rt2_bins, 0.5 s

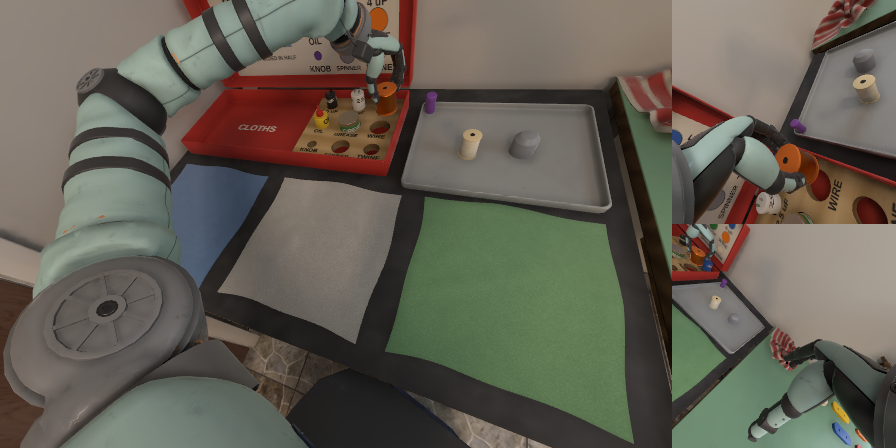R 477 -203 272, 0 0 -100, 96 29 0, 81, tips 13 -10 103, 18 89 104, 3 90 105. L 622 299 102, 1 0 -100, -97 24 -1, 33, tips 13 -15 105, 18 -61 105, 4 -61 106. Base. Head 38 42. Camera 226 52 386, 33 46 -83, 58 -79 -20

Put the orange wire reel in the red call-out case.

0 128 128 128 128 128 128 0 128 128 128 128 128 128 128 128 128 124 138 101 128 128 130 197 128 128 128 128 128 128 128 128 128 128 128 128 128 128
